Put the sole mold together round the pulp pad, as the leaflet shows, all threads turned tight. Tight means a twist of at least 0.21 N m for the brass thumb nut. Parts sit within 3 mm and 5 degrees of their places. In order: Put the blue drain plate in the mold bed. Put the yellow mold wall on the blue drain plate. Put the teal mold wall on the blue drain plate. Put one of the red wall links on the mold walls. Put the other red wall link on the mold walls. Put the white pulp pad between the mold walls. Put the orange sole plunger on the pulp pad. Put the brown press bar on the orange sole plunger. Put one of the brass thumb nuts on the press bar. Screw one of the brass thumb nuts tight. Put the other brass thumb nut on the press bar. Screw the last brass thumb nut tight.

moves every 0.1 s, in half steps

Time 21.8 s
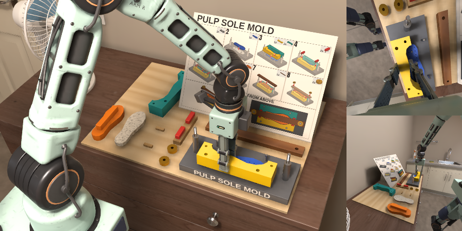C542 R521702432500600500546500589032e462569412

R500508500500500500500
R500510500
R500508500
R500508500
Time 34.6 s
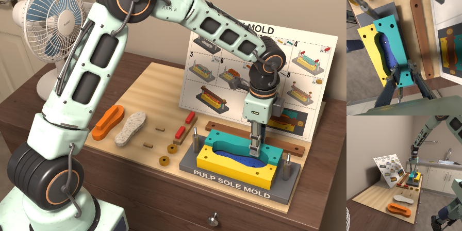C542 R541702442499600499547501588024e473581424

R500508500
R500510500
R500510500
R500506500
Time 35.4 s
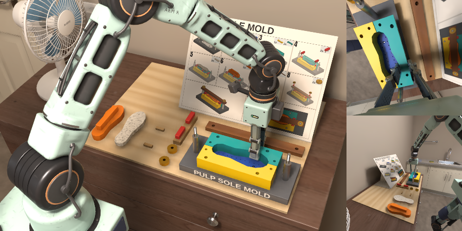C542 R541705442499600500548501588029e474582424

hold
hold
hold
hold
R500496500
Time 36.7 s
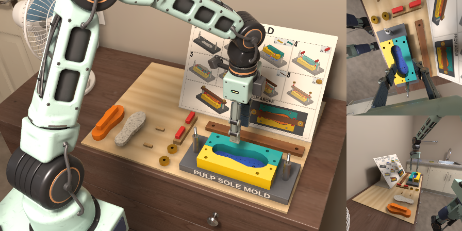C542 R527685444500600500547500588055e458569415

R400472529
R400482542498498500500e442476480
R404494553498496500500e452486492
R414506564e466496506
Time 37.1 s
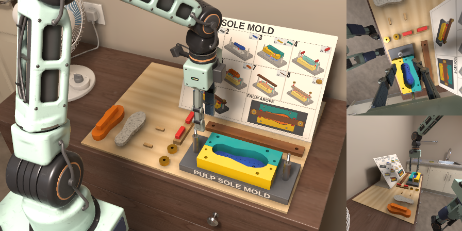C542 R505681453500600500545500589055e445563410

R427520571500498502500e480506524
R440538573500498502500e491514542
R453558569
R470566552502498500500
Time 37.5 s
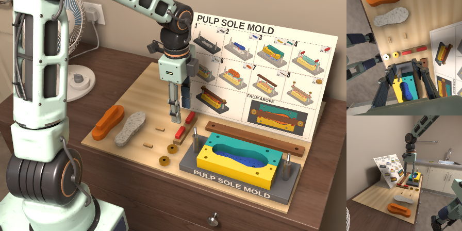C542 R492688468500600499544501590055e442566418

R485566531502498500500
R494554513
R501536504
R502518500
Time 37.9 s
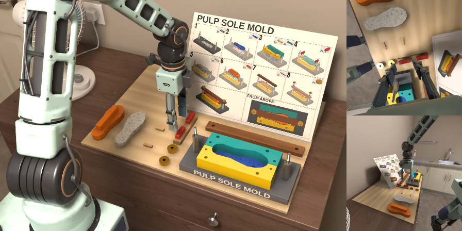C542 R490700472500600500543500590055e445570426

R500508498
hold
R500502500
hold
hold
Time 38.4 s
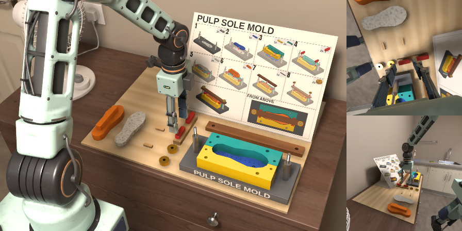C542 R490701472500600500543500590055e445571427

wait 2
R502508498500502500500
R502518498500504500500
R504530497
R504534499500502500500
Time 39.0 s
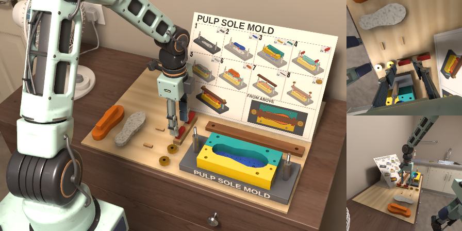C542 R490705472500600500545500589055e446572428

R502528500
R500518500
R498508498
R500504500
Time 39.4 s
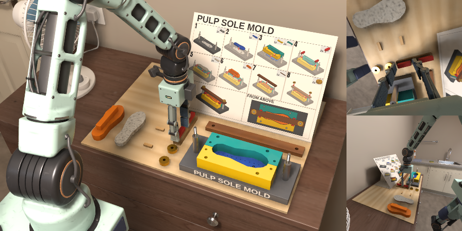C542 R490710472500600500545500589055e448574431

hold
hold
R500498500500500500479
hold
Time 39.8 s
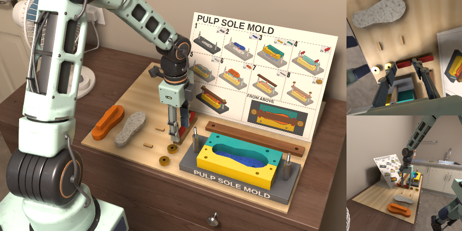C542 R490710472500600500545500589052e448574431

R500500500
hold
hold
hold
R500500500
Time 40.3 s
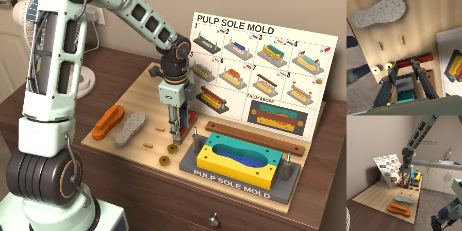C542 R490710472500600500545500589043e448574431

R500492500
R500482500
R500470500
R500462500
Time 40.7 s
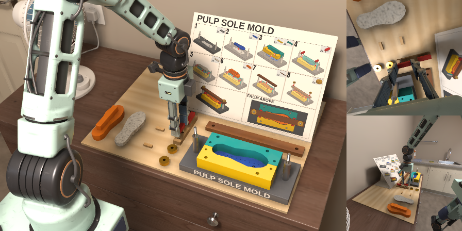C542 R490706472500600500545500589043e447573429

R504448497e480480477
R507432493
R518416485
R532410476
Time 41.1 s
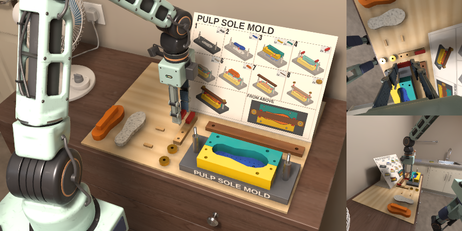C542 R493689469500600501545499589043e443567421

R550414463
R563430453
R576448444
R583464439
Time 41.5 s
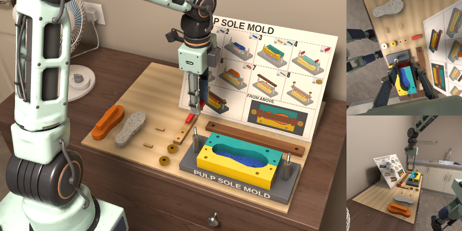C542 R505676460500600500545500589043e445563412

R586480434
R586492434
R586504434500502498500
R586514434e543520513
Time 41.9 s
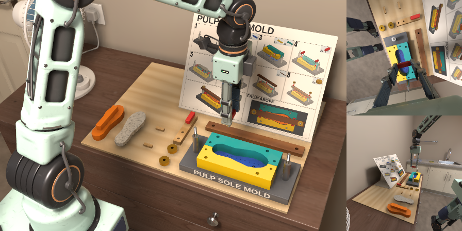C542 R526674444499600500546500589043e453565411

R586524434
R583532439
R575540442
R565546450
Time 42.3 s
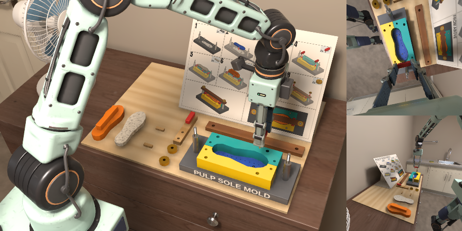C542 R544681431499600500546500589043e465571414

R545548466500502498500
R527548479
R510538490
R502522498
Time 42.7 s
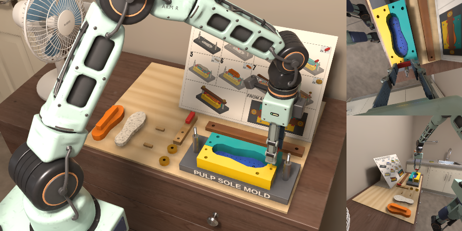C542 R549691427500600500547500588043e473576415

R498510500
R500504502
hold
R500500500
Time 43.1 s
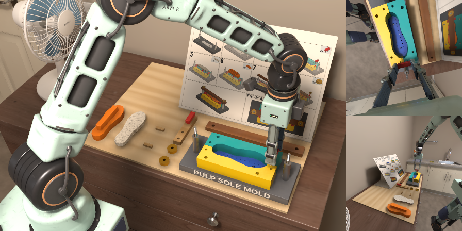C542 R549691427500600500547500588043e473577415

hold
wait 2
R500502500
R500506500
R500510498500498502500
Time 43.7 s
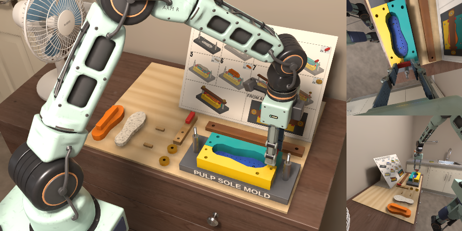C542 R549692427500600500547500588043e474577415

R502510498
R502510500
R500510500
R498510500
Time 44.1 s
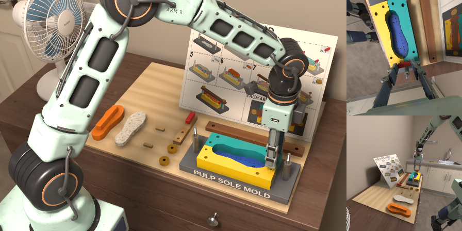C542 R549694427499600500546500589043e475578416

R500510500
R500510500
R500510500
R500510500
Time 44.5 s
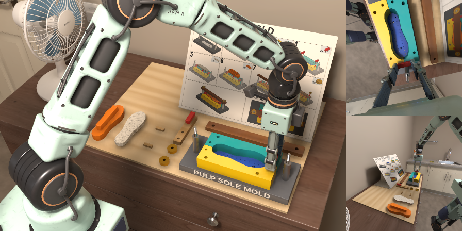C542 R549696427499600500546500589043e476579416

R500510500e501506508
R500510500e501504508
R500510500e503504506
R500508500
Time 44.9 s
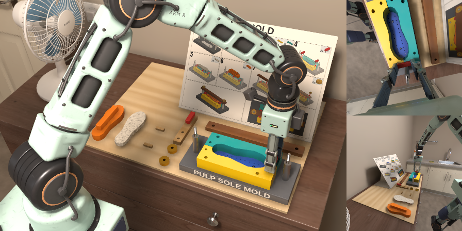C542 R549699427499600500546500589043e476580417

hold
hold
R500500500
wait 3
R500500500500500500513
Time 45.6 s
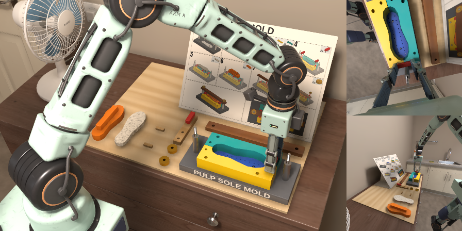C542 R549699427499600500546500589043e476580417

hold
hold
hold
R500496500
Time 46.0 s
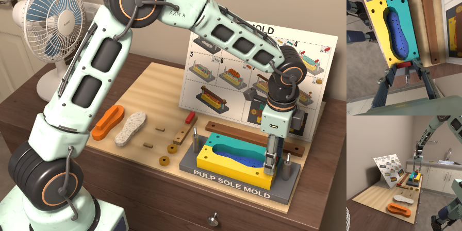C542 R549699427499600500546500589056e476580417

R500486500
R498476502
R492466510
R480462524
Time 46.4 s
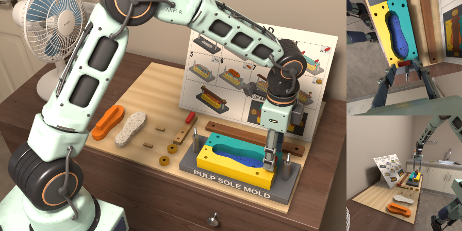C542 R548694428499600500546500589056e474577416

R461466545
R444474564500498500500
R436484574
R434490578500498500500
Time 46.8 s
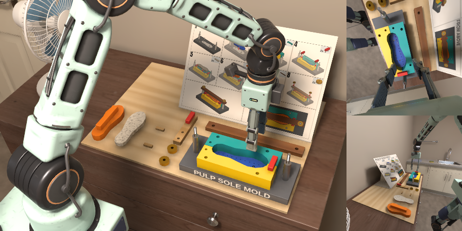C542 R539688438500600500545500589056e465573418

R432494579e457492524
R432498579
R432504579
R435506580500498500500
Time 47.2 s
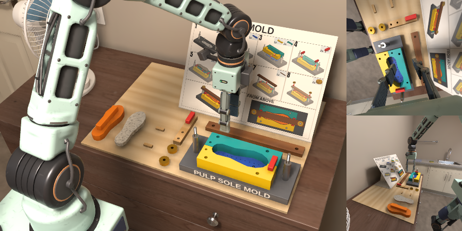C542 R523687457500600500545500589056e456571422

R435508580
R434512578
R432518579500498502500
R438522574e476516535
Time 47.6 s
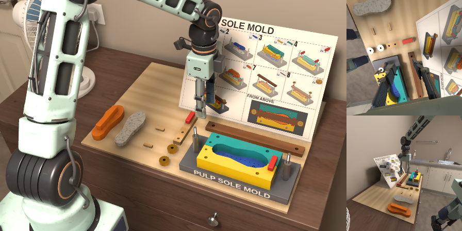C542 R508690475500600500544500590056e450573428

R444528566502498500500e476518537
R453532555502498500500
R470538536
R485538519
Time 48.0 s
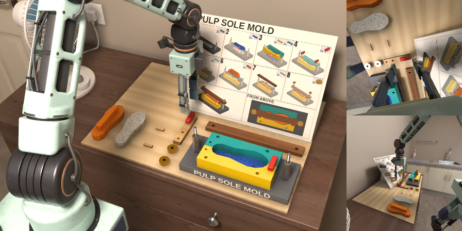C542 R498697487500600500543500591056e447577435

R493528507
R498516502
hold
R502504500
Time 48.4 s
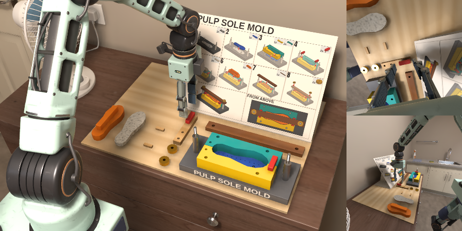C542 R497701488500600500543500591056e447579437

hold
hold
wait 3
R502508498500502500500
R504518497
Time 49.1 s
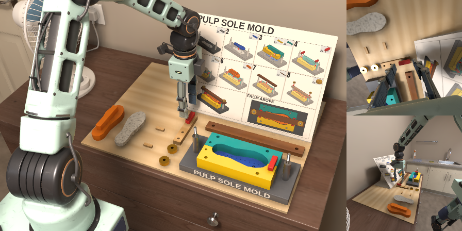C542 R498702488500600500543500590056e448579437

R504530497498504500500
R504536499
R502530500500502498500
R500520500
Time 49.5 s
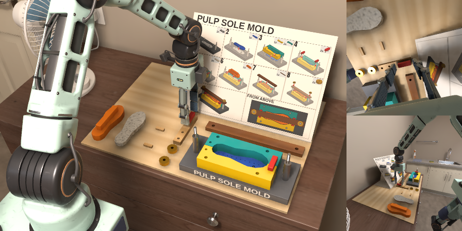C542 R498709487500600499545501589056e449582440

hold
R500502500
hold
hold
R500500500500500500478
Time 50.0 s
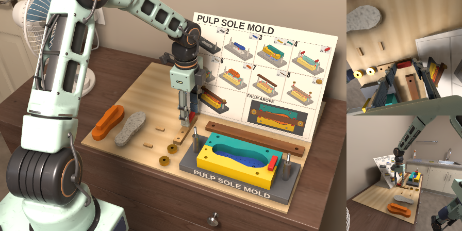C542 R498710487500600500545500589056e449583441

hold
hold
hold
hold
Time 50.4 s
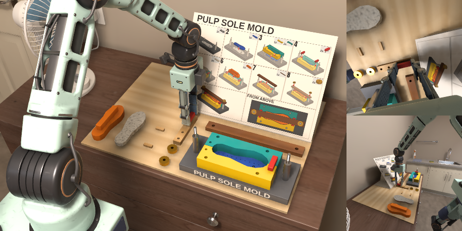C542 R498710487500600500545500589043e449583441

hold
R500496500
R500486500
R500476500
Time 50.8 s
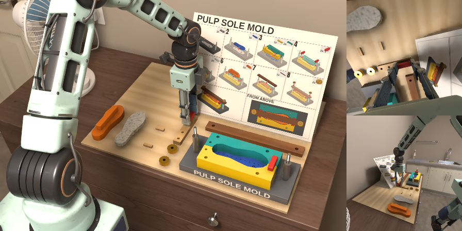C542 R498709487501600500545500589043e449582440

R500470500
R502460498
R503446491
R505428481
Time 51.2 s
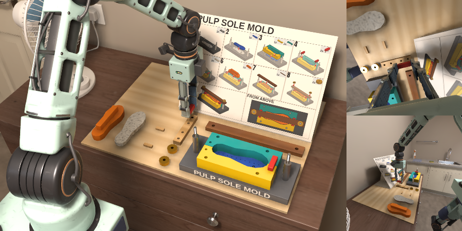C542 R499700487501600500545500589043e447578436

R508418466e484462454
R514416449e485460446
R519422434e489460437
R523436421e493462436
